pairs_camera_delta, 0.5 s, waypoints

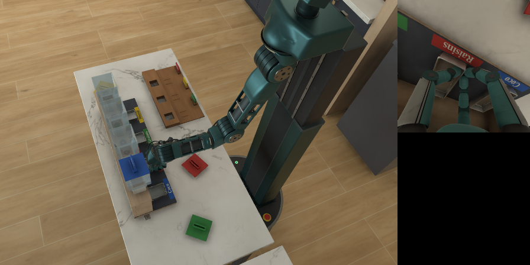R -200 154 1458, -22 58 78, 38 79 -48, 8, tips 0 -16 152, 9 5 151, -9 5 150. Base. Camera 1347, 6 -55 -83

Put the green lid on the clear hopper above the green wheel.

position x=+0 y=+0 z=+0 grip=+13 thumb thumb_x=+0 thumb_y=-4 thumb_z=+1 index index_x=+7 index_y=+4 index_z=+1 middle middle_x=-8 middle_y=+4 middle_z=+1 | base forward=+0 left=+0 turn_left=+0.0
